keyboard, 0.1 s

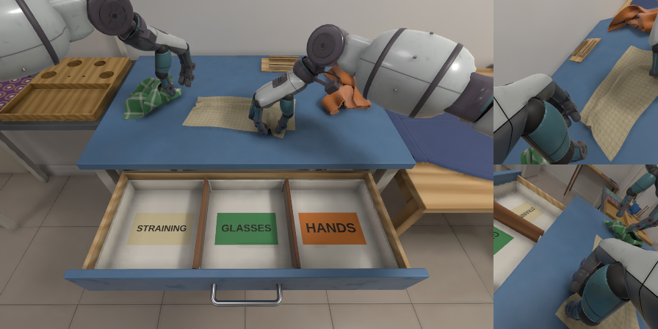R 68 464 526, 1 100 0, -100 1 6, 19, tips 21 36 154, 30 75 155, 6 76 154. L -189 372 601, 0 100 0, -50 0 -87, 36, tips 21 -29 153, 30 -86 154, 6 -86 154. Base. Head 0 50. Camera 599, 0 77 64, 100 0 0

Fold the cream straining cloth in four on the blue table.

R> x19 thumb 1 13 -6 index 0 -8 -4 middle 1 -5 -2
